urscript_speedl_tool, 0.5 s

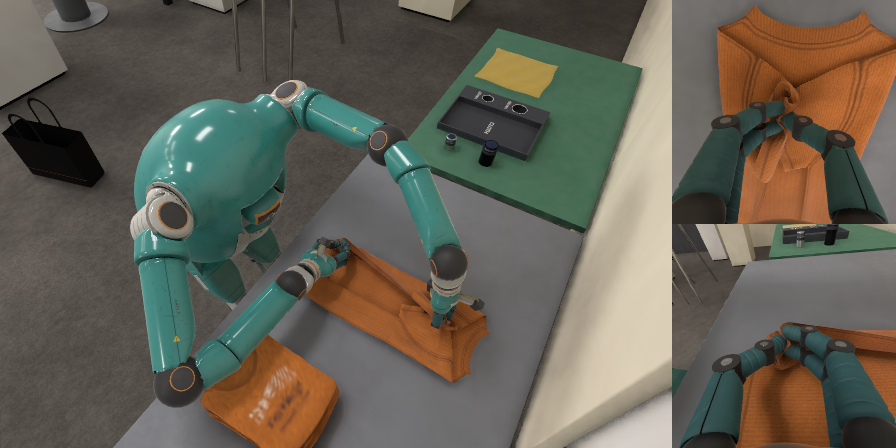R 9 956 694, 48 40 78, 85 2 -53, 0, tips 0 -5 142, 12 7 145, -12 6 145. L 256 958 481, 13 99 -1, -53 6 -85, 0, tips 0 5 142, 12 -8 145, -12 -8 145. Base. Camera 1000, 0 78 63, 100 0 0

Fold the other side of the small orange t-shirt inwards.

speedl(in_tool([-0.006, 0.001, -0.003, 0.00, 0.06, 0.00]), a=5) # right
rq_move(254) # right
set_thumb([0.000, 0.000, 0.000]) # right
set_index([0.000, 0.000, 0.000]) # right
set_middle([0.000, 0.000, 0.000]) # right
speedl(in_tool([-0.001, 0.014, 0.011, 0.01, 0.01, 0.00]), a=5) # left
rq_move(255) # left
set_thumb([0.000, 0.000, 0.000]) # left
set_index([0.000, 0.000, 0.000]) # left
set_middle([0.000, 0.000, 0.000]) # left
set_base([0.000, 0.000, 0.000])
